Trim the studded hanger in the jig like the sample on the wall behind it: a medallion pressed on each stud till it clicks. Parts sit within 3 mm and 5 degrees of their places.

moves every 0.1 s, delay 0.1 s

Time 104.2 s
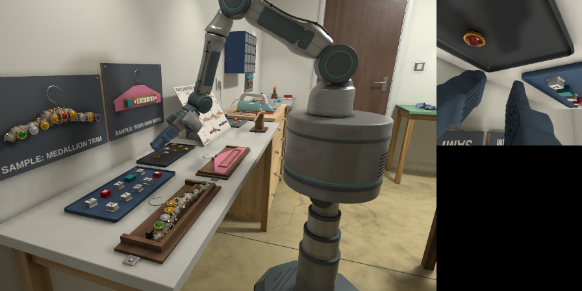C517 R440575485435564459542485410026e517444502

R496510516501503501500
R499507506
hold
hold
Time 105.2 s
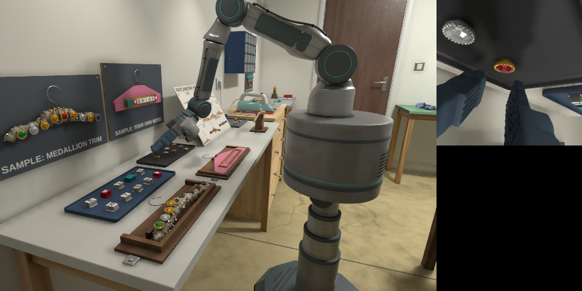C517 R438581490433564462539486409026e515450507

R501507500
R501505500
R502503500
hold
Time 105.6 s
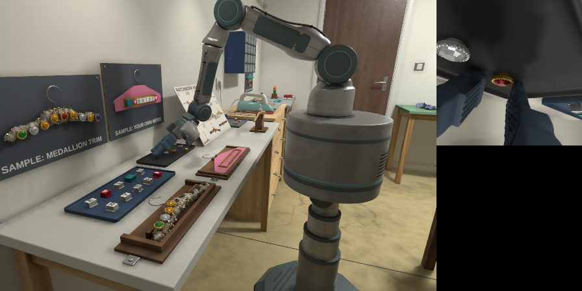C517 R438584490433564462539486409026e513453507

hold
R501498500500500500474
hold
hold
hold
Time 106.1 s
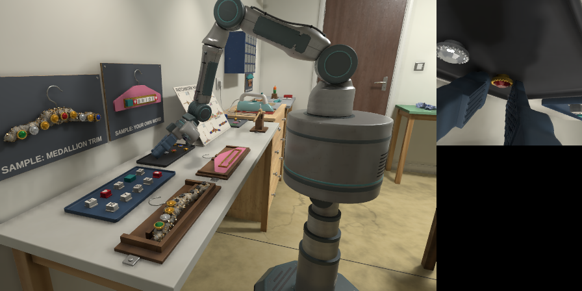C517 R439584490433564462539486409020e513453507

R502497500
R502491500
R502483499
R504478491
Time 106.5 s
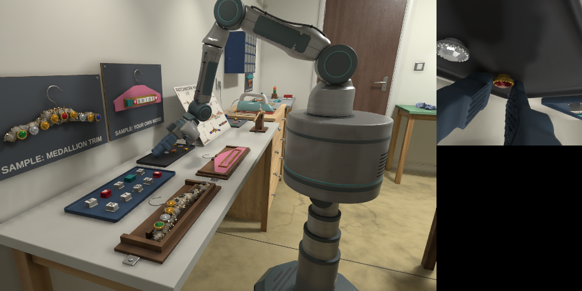C517 R439583490433564462539486409019e513452507

R508476481500498500500
R513478465500496500500
R517481454499495499500
R520485447499495499500
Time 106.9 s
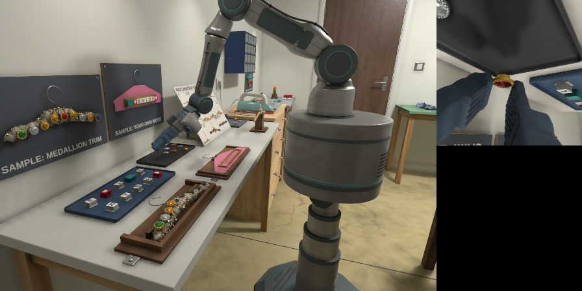C517 R441574483434564461541486410019e517444502

R521488446499494500500
R521490445499494500500
R521492446499494500500
R521493446499494500500
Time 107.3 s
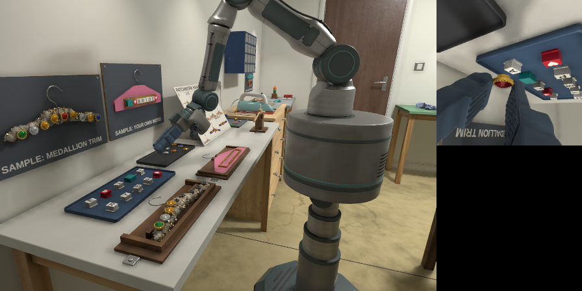C517 R449570461437564455547485413019e519438489

R521494445499494500500
R521495445499494500500
R521496445499494500500
R522497446499494500500
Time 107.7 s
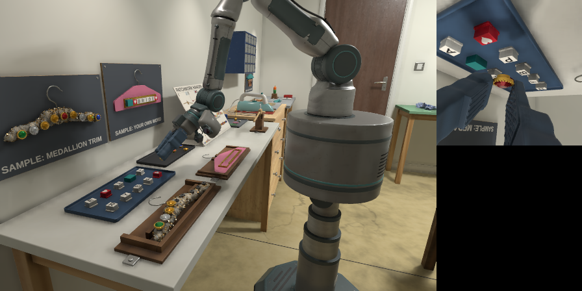C517 R457568439441564451553484417019e522435475

R522498445499494499500
R521499445499494499500
R521500445499494500500
R521502446499494500500
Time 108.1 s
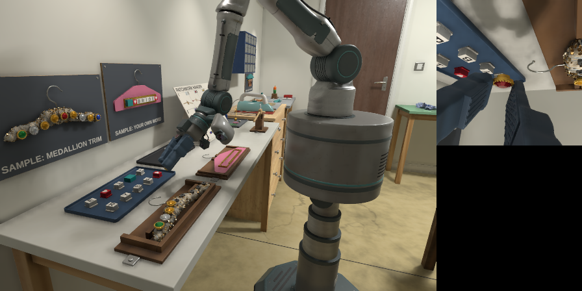C517 R465568417446564446559483421019e525435460

R521504448499494500500
R518506456499495500500
R514508467499496500500
R508507481
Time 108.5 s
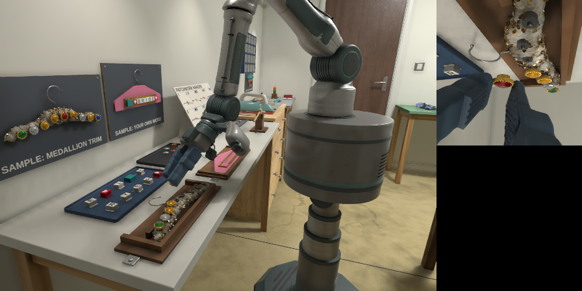C517 R473570396450564441565483426019e529437447

R504506492
R502502498500499500500
hold
hold
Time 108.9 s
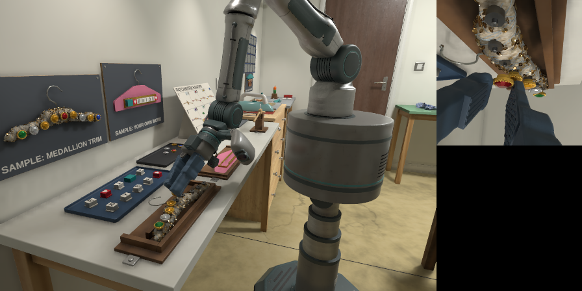C517 R475573391452563440567482428019e529440443

hold
R502502501500500501500
R502506501
R502507501500500501500
